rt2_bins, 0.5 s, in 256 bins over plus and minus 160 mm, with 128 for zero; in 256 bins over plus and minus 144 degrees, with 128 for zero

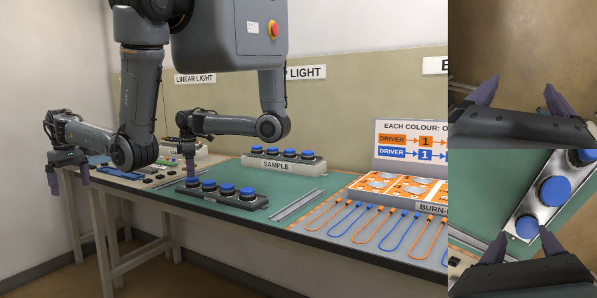R 380 -232 78, 0 1 -100, -64 76 1, 67. L 499 200 132, 0 0 -100, 0 100 0, 94. Base. Camera -520 766 450, 58 -79 -21, -81 -58 -6

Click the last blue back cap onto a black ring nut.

0 209 82 144 128 128 128 1 128 128 128 128 128 128 0 128 128 128
